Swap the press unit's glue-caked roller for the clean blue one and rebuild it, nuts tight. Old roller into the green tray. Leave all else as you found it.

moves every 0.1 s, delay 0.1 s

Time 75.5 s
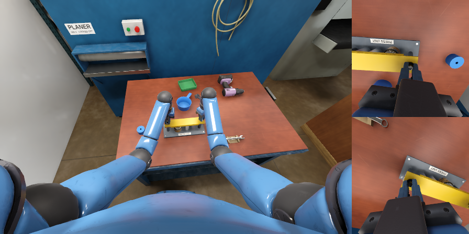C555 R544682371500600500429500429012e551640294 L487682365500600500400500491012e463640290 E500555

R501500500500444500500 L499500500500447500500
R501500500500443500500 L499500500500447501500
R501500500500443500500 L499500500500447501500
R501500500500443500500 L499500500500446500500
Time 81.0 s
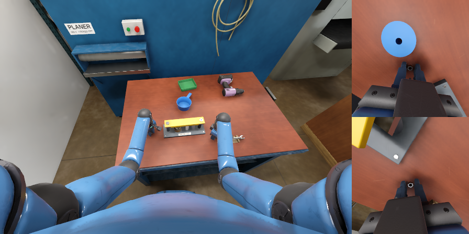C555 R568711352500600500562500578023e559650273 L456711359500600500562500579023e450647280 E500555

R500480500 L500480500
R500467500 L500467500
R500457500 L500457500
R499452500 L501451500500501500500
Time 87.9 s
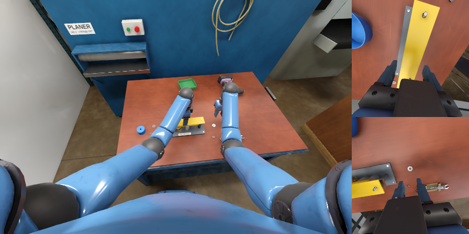C555 R573678377500600500599500511034e562635299 L515681368499600500514500401070e477630298 E500555

L500515500501501499460
L499508500501500500460
L499502499500499500460
L500499500500499500460
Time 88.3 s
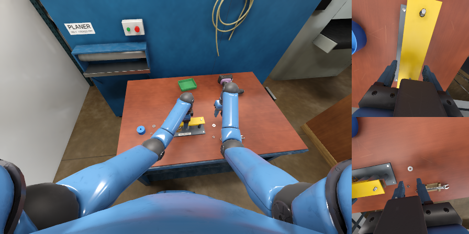C555 R573678377500600500599500512034e563635299 L516688368500600500511500401066e477630298 E500555

L500499500500500500460
L500499500500500500490
L500499500500500500490
L500499500500500500490
hold
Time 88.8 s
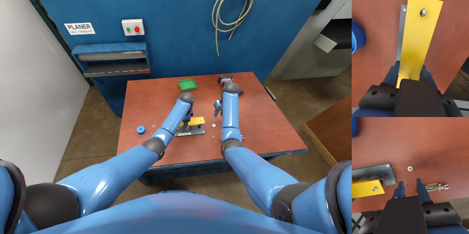C555 R573678377500600500599500511034e562635299 L516688368500600500511500401054e477630298 E500555

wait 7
L500498499
hold
hold
hold
L500495500
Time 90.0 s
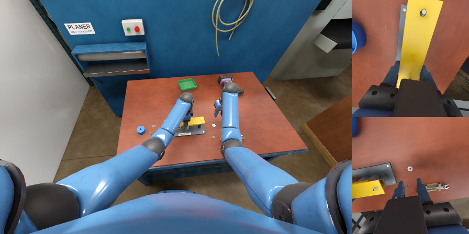C555 R573678377500600500599500511034e562635299 L516688368500600500512500401054e477630298 E500555

L500490500
L500487500
L500484499
L500482497
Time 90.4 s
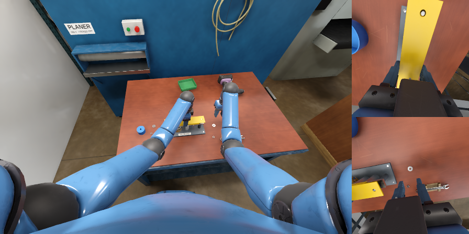C555 R573678377500600500599500512034e562635299 L516685368500600500512500401054e477630298 E500555

L501482493
L502488480
L503495466
R500499499 L505499456
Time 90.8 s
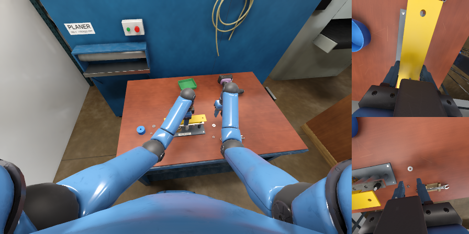C555 R573679377500600500599500511034e562635299 L516678364500600500512500401054e477632295 E500555

L506501453
L505509456
L504518462
L503531476
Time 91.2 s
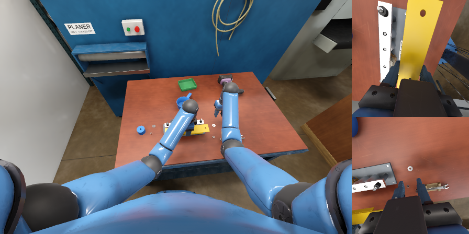C555 R573678377500600500599500512034e562635299 L518679345500600500512500401054e474642282 E500555

L501542490
L500547497
L500544499
L500536499
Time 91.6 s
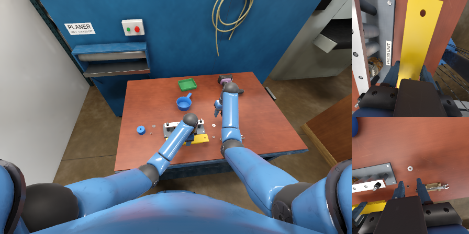C555 R573678377500600500599500511034e562635299 L519696338500600499512499401054e471645275 E500555

L500525499
L500516500
L500511500
L500505500
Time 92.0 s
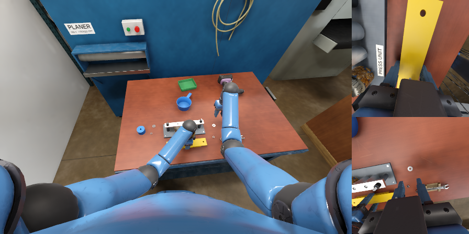C555 R573678377500600500599500511034e562635299 L519709338500600499512499401054e471646274 E500555

L500501500
hold
hold
L500499499500500500511
hold
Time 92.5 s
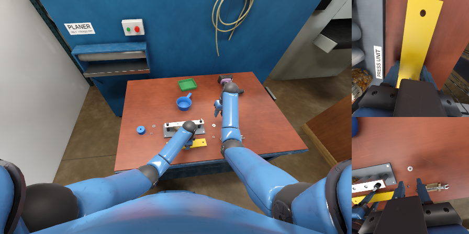C555 R573678377500600500599500511034e562635299 L519711338500600500512500401054e471646274 E500555

hold
hold
R498500499 L500498500
R487500497 L500488500
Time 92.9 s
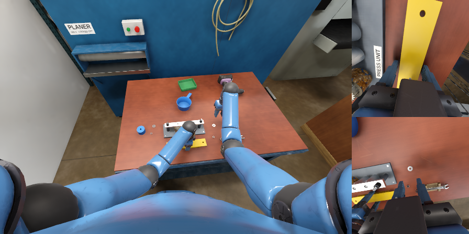C555 R573678377500600500599500511034e562635299 L519711338500600500512500401065e471646275 E500555

R473499495 L500475500
R460499492 L499463500
R452500490 L499455500
R453501490 L499452500500499500500
